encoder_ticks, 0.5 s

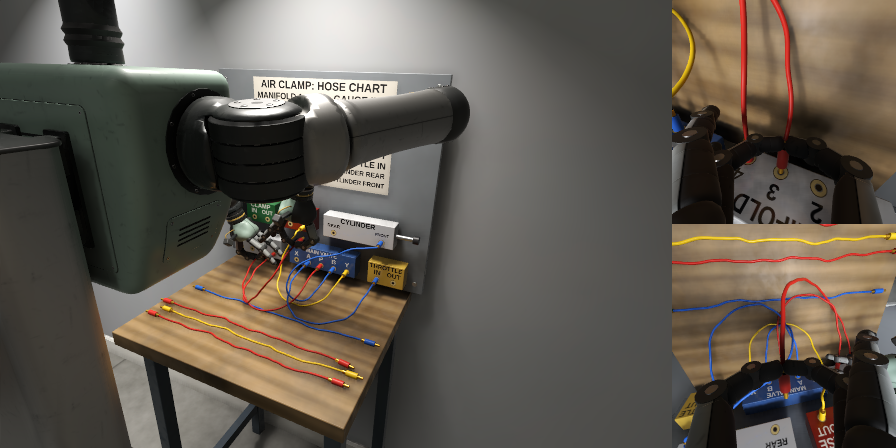R joints 97 31 -101 120 -70 -4 88, 448 -59 198, 9 18 -98, 0 98 18, 0, tips 0 -10 128, 23 86 142, 0 7 131, -23 79 145. L joints 80 40 -110 86 -43 1 47, 594 168 40, 16 -33 -93, -1 94 -34, 0, tips 0 10 128, 23 -79 145, 0 -7 130, -23 -82 144. Torso joints 865. Base. Camera -295 -495 604, 85 37 -37, 41 -91 3
3147,2405,898,3418,1248,2002,3055,0,0,-10,128,23,86,142,0,7,131,-23,79,145,2956,2503,802,3021,1564,2062,2578,0,0,10,128,23,-79,145,0,-7,130,-23,-82,144,865,0,0,2048

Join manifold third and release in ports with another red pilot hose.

3146,2405,897,3412,1250,2003,3049,0,0,9,113,23,89,140,0,-24,102,-23,78,145,2968,2487,809,2980,1549,2089,2569,0,0,-5,119,23,-82,143,0,17,113,-23,-81,144,865,0,0,2048
